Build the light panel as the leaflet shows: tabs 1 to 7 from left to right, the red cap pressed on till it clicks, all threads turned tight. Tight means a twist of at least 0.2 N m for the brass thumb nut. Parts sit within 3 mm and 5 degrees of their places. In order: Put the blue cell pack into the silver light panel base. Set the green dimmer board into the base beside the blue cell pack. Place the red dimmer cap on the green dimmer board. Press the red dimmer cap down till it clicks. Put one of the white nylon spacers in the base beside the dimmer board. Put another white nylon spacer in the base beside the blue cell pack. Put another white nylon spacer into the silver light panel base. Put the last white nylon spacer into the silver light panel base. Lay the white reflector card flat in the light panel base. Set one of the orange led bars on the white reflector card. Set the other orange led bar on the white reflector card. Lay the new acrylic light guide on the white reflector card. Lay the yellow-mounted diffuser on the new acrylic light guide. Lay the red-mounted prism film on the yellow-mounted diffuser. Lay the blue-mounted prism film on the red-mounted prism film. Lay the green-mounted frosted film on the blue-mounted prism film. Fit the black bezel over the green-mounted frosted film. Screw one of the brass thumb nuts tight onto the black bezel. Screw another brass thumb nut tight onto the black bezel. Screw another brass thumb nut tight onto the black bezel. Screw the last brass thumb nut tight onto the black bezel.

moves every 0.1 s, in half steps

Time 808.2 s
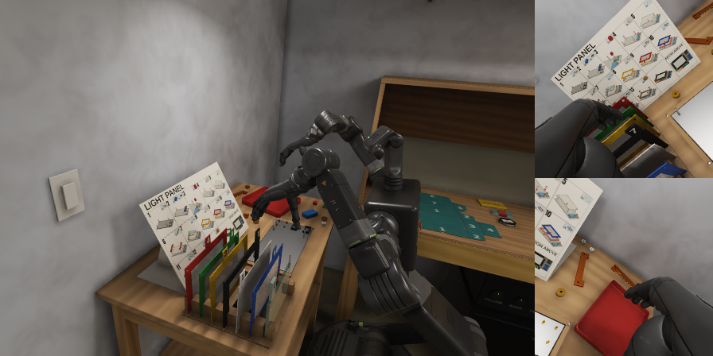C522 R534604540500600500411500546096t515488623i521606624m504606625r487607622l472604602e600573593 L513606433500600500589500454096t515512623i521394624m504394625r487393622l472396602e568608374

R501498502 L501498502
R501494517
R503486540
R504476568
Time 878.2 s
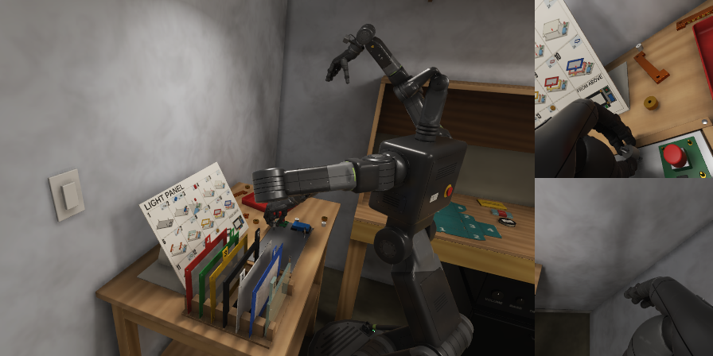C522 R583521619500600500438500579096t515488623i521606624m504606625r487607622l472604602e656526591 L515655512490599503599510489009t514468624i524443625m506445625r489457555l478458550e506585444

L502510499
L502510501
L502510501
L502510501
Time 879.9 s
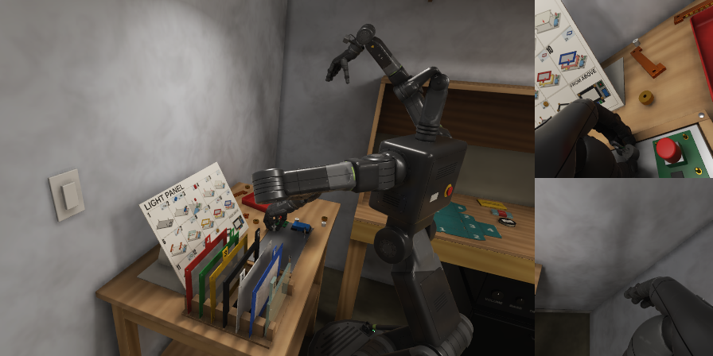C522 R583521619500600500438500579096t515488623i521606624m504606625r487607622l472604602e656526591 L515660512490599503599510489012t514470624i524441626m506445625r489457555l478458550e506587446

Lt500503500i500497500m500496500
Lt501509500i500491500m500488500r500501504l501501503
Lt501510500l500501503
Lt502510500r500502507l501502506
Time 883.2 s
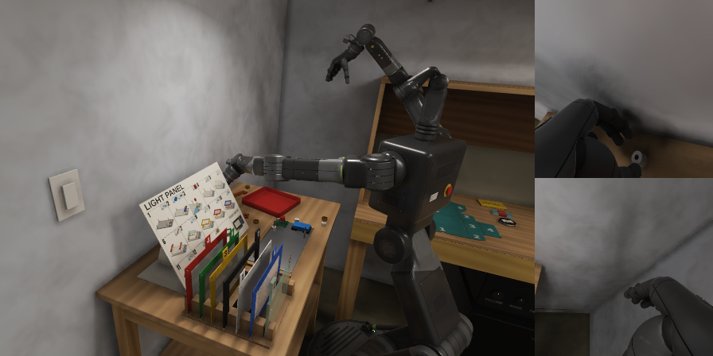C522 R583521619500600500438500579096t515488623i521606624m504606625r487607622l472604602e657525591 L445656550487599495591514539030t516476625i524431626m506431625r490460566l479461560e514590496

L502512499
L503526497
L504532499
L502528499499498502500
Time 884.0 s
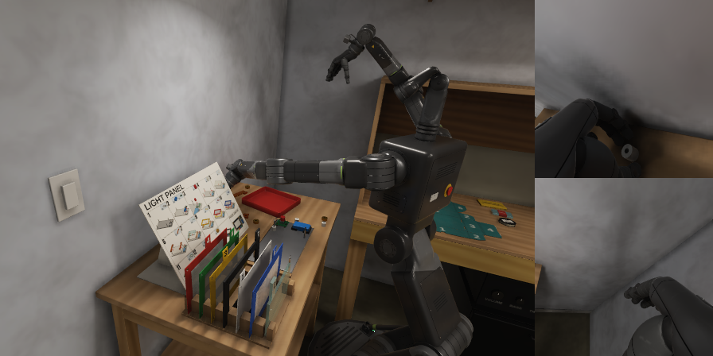C522 R584521619500600500438500579096t515488623i521606624m504606625r487607622l472604602e657525591 L446662550487599494591514540030t516475625i524431626m506431625r490460566l479461560e516594499

Lt499494500i500506500m500505500
Li500506500m500505500
Lt500494500i500506500m500505500
Lt500494500i500506500m500505500
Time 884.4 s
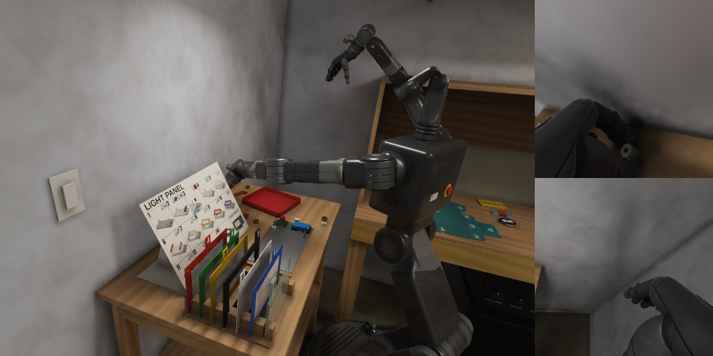C522 R584521619500600500438500579096t515488623i521606624m504606625r487607622l472604602e656525591 L446662550487599494591514540017t515470625i524438626m506437625r490460566l479461560e516594499

Lt500494500i500506500m500505500
Lt500493500i499507500m500505500
Lt500498499i499507499
Lt500494498i499503499m500502499
Lt501489496i499504498m500503498r500500498l500500498
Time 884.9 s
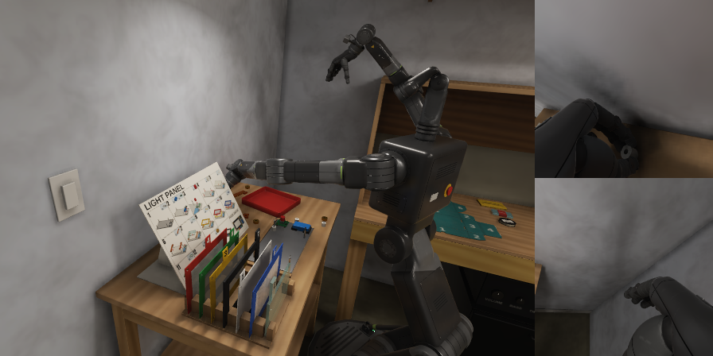C522 R584521619500600500438500579096t515488623i521606624m504606625r487607622l472604602e656525591 L446662550487599494591514540010t515468625i524444626m506441626r490460566l479461560e516594499

Lt501483495i499505498m500505497r500500497
Li499506497l501500497
Li498507497m500506497r500500497
Lr500500497l501499498
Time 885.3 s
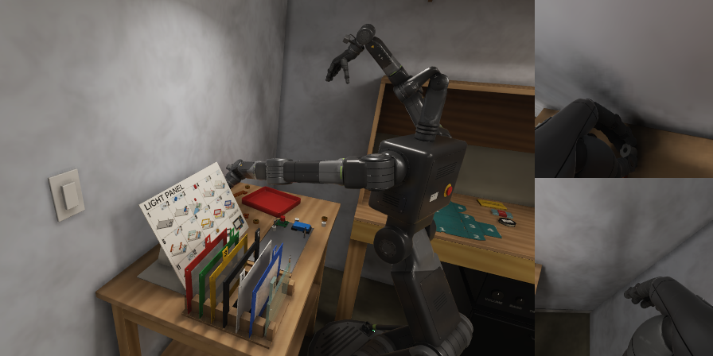C522 R583521619500600500438500579096t515488623i521606624m504606625r487607622l472604602e656525591 L446662550487599494591514540008t515465625i524443626m506441625r490460563l479461557e516595499

Ll501499498
Lt501487496r500500497l500500498
Ll500500498
hold
L503484497500502500500r500499497l500499498
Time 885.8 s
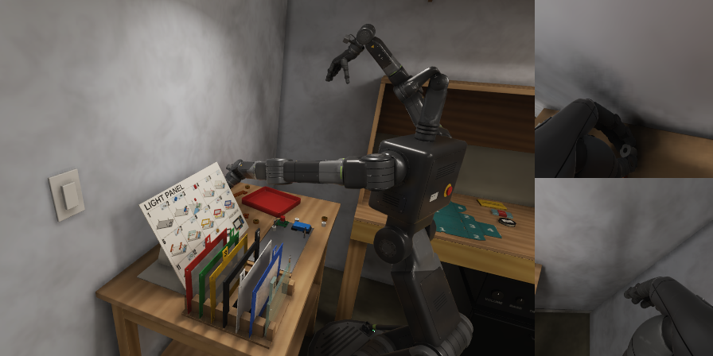C522 R583521619500600500438500579096t515488623i521606624m504606625r487607622l472604602e657525591 L446662550487599494591514540008t515465625i524443626m506441625r490460559l478460553e516595499

L505456497500504500500
L518440497500514500500e468456452
L541448495500528500500r500499499l500499499e461454425
L559464489500538500500e462462413
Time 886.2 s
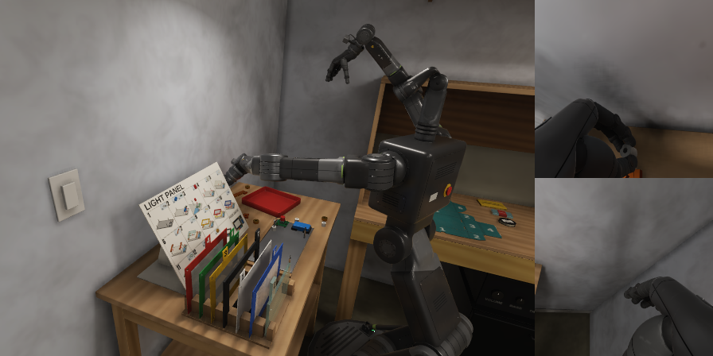C522 R583521619500600500438500579096t515488623i521606624m504606625r487607622l472604602e657526591 L450654550486599496595515528008t515465625i524443626m506441625r490459557l478459552e511588490

L572472487500548500500e468468406
L589478487501562498500r500498499
L606484486501574498500
L616486485501580498500
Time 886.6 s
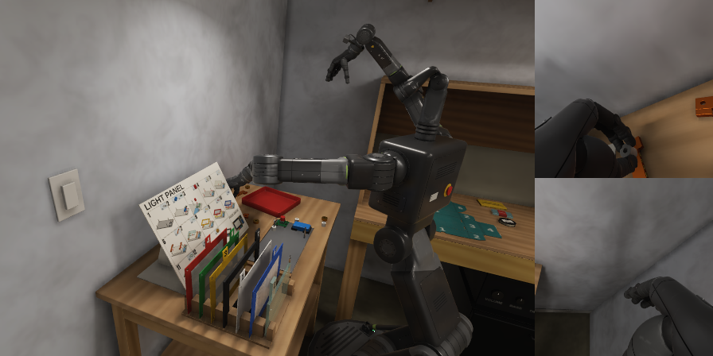C522 R583521619500600500438500579096t515488623i521606624m504606625r487607622l472604602e657525591 L468650547486599502598515486008t515465625i524443626m506441625r490457556l478458551e505582470

L619486481500582500500
L618484479500584500500e503486401
L615484474501586498500e508484403
L610484468501586498500e514484404
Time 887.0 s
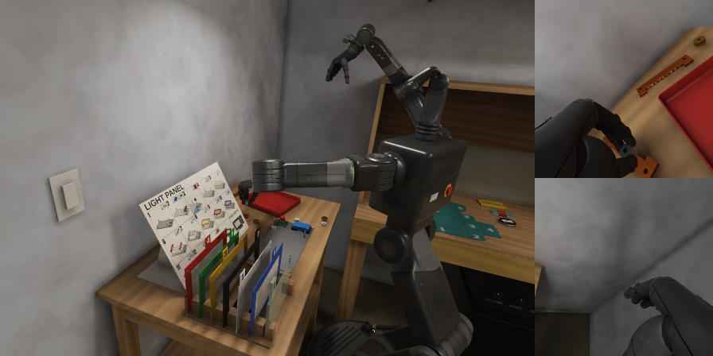C522 R583521619500600500438500579096t515488623i521606624m504606625r487607622l472604602e656525591 L490647543489599509576514437008t515465625i524443626m506441625r490457556l478458551e505580450

L607486459501586498500
L605486452500586500500
L597486448500582500500
L585488447501576498500
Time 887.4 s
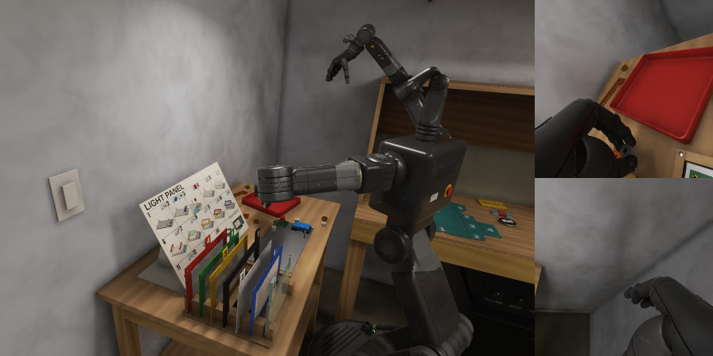C522 R583521619500600500438500579096t515488623i521606624m504606625r487607622l472604602e656526591 L507646535494599513538514408008t515465625i524443626m506441625r490457556l478458551e510578431

L575488448501570498500
L566488448501566498500
L563488447500562500500
L561488446500560500500
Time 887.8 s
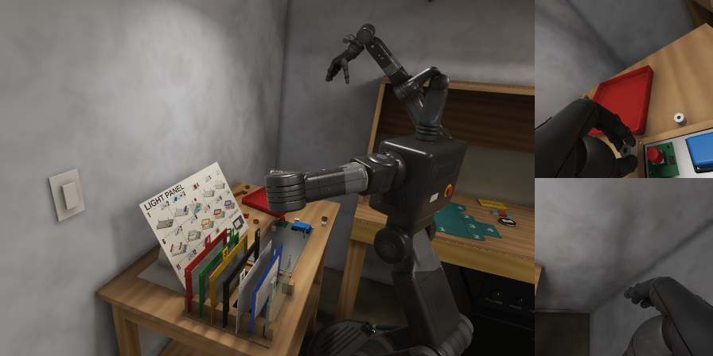C522 R583521619500600500438500579096t515488623i521606624m504606625r487607622l472604602e656526591 L522643523501599514490514402008t515465625i524443626m506441625r490457556l478458551e516577419

L563488439500566500500
L569488432501572498500
L573488425501578498500t500486496i499507498
L575486423501580498500
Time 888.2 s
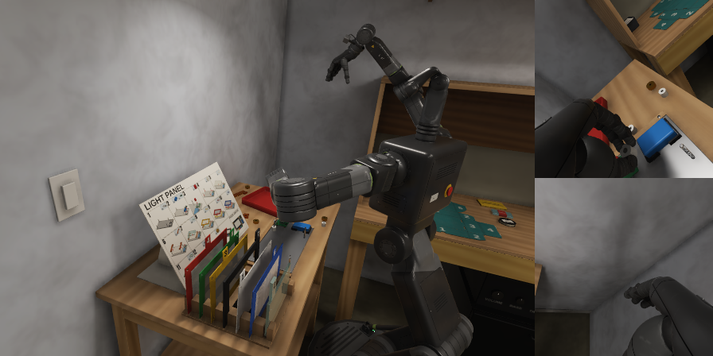C522 R583521619500600500438500579096t515488623i521606624m504606625r487607622l472604602e656526591 L535641509507599512446514417008t515465625i524443626m506441625r490457556l478458551e521578411

L566496433501570498500
L549510449501552498500
L529518471498532499500
L512512487498514499500
